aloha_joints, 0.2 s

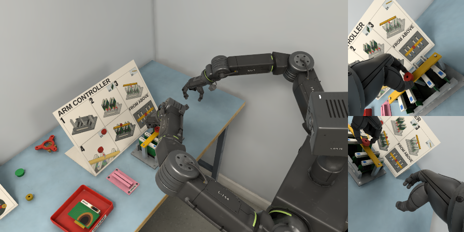R joints 121 48 -117 93 -88 53 -150, 606 -217 1001, 0 0 -100, 96 28 0, 44, tips 13 11 104, 20 68 105, 5 68 105, -8 34 55, -18 33 50. L joints 112 11 -113 74 83 -58 64, 639 -8 961, 0 0 -100, -100 10 0, 11, tips 13 -23 104, 13 -55 105, 5 -38 52, -9 -36 47, -18 -35 43. Torso joints 623. Base. Camera 119 593 1818, 42 -58 -70, -81 -59 1
[1.948, 0.184, -1.981, 1.292, 1.448, -1.011, 1.109, 0.13, 0.013, -0.023, 0.104, 0.013, -0.055, 0.105, 0.005, -0.038, 0.052, -0.009, -0.036, 0.047, -0.018, -0.035, 0.043, 2.112, 0.835, -2.037, 1.621, -1.530, 0.923, -2.625, 0.55, 0.013, 0.011, 0.104, 0.020, 0.068, 0.105, 0.005, 0.068, 0.105, -0.008, 0.034, 0.055, -0.018, 0.033, 0.050, 0.623, 0.000, 0.000, 0.000]

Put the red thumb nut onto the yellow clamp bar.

[1.952, 0.158, -1.987, 1.278, 1.451, -1.026, 1.142, 0.15, 0.013, -0.021, 0.104, 0.013, -0.055, 0.105, 0.005, -0.038, 0.052, -0.009, -0.036, 0.047, -0.018, -0.035, 0.042, 2.112, 0.836, -2.037, 1.622, -1.530, 0.922, -2.625, 0.55, 0.013, 0.011, 0.104, 0.020, 0.067, 0.105, 0.005, 0.067, 0.105, -0.008, 0.034, 0.055, -0.018, 0.033, 0.050, 0.623, 0.000, 0.000, 0.000]
